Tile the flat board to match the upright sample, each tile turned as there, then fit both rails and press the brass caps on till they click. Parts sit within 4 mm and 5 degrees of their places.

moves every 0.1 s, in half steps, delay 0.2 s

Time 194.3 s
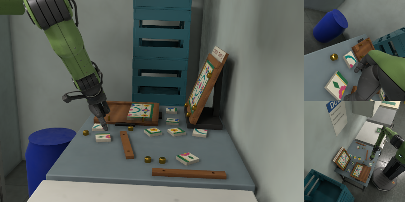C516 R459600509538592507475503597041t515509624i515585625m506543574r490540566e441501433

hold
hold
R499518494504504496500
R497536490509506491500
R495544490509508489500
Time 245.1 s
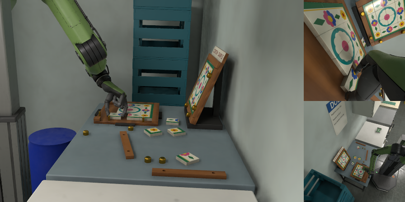C516 R464607559498585447600500496030t515516624i515577625m506545563r490542556e448537518

R499498504
hold
Rt502517497i502483497r500501500
Rt501506499i501494499r500501500
R499500504500500500500t500499500i500501500r500499500
Rt500498500i500502500r500499500
Rt500497500i500503500
Rt500496500i500504500
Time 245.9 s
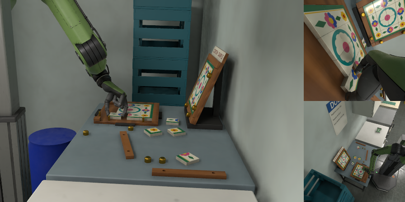C516 R464607560498585448600500496032t514514624i515578625m506545563r490543556e448537518

Rt500494500i500506500m500499505r500499504
Rt501496500m500498507r500498506
Rm500499509r500498506
Rm500500506r500499506
R499498497501502498500m500501504
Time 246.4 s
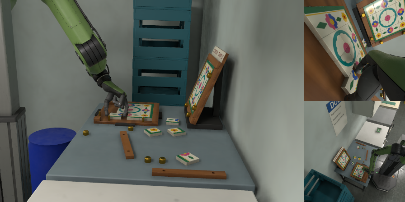C516 R464607561498585448600500496041t514508624i514585625m506543567r490541559e448537519

R499494490510508492500
R498490482516516487500r500501502
R497490476518522483500m500500501
R500492478515522484500r500500501
R509494487509512489500
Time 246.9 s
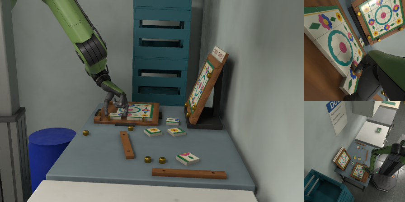C516 R464607559499588453599496490042t515508624i514585625m506544574r490540565e448536516

R517498497501500496500
R523500501496494499500
R528500502494494498500
R528500502494494498500t500501500
R522500503496494499500
